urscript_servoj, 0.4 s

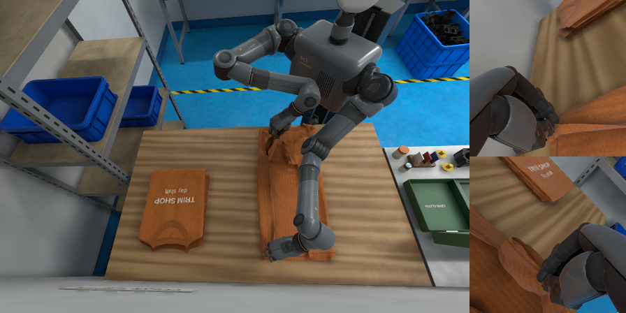R joints 86 31 -86 142 66 -115 157, 329 23 152, -2 1 -100, 86 -51 -3, 0, tips 16 50 119, 24 54 123, 6 59 125, -13 51 121. L joints 46 -6 49 80 5 -83 -54, 670 341 59, 12 -5 -99, -91 40 -13, 0, tips 15 -48 119, 24 -55 124, 6 -56 124, -13 -51 121. Torso joints 596. Base. Camera 784 350 957, -26 -41 -87, -76 64 -8
servoj([1.5014, 0.5374, -1.5018, 2.4838, 1.1578, -2.0008, 2.7457]) # right
rq_move(255) # right
set_thumb([0.016, 0.050, 0.119]) # right
set_index([0.024, 0.054, 0.123]) # right
set_middle([0.006, 0.059, 0.125]) # right
set_ring([-0.013, 0.051, 0.121]) # right
servoj([0.7966, -0.1025, 0.8481, 1.3917, 0.0827, -1.4500, -0.9482]) # left
rq_move(255) # left
set_thumb([0.015, -0.048, 0.119]) # left
set_index([0.024, -0.055, 0.124]) # left
set_middle([0.006, -0.056, 0.124]) # left
set_ring([-0.013, -0.051, 0.121]) # left
set_torso([0.596])
set_base([0.000, 0.000, 0.0000])

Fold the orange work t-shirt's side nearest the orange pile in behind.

servoj([1.5255, 0.5174, -1.5105, 2.4780, 1.1806, -1.9878, 2.7705]) # right
set_thumb([0.022, 0.075, 0.103]) # right
set_index([0.022, 0.035, 0.113]) # right
set_middle([0.006, 0.044, 0.118]) # right
servoj([0.7883, -0.0990, 0.8443, 1.3983, 0.0947, -1.4500, -0.9432]) # left
set_thumb([0.022, -0.076, 0.102]) # left
set_index([0.022, -0.032, 0.113]) # left
set_middle([0.006, -0.045, 0.118]) # left
set_ring([-0.013, -0.050, 0.121]) # left
